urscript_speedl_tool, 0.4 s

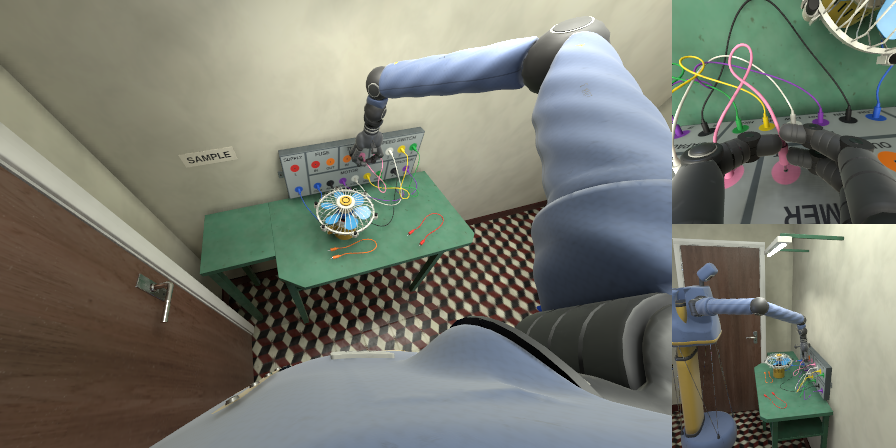R 128 651 842, -4 99 15, -99 -2 -12, 0, tips 0 -14 158, 15 4 160, -15 14 161. Base. Head -12 53. Camera 854, 0 80 60, 100 0 0

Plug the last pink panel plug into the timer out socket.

speedl(in_tool([-0.015, 0.001, 0.014, 0.00, 0.00, 0.00]), a=5)
rq_move(255)
set_thumb([0.000, 0.000, 0.000])
set_index([0.000, 0.000, 0.000])
set_middle([0.000, 0.000, 0.000])
set_base([0.000, 0.000, 0.000])
set_head([0.00, 0.00])
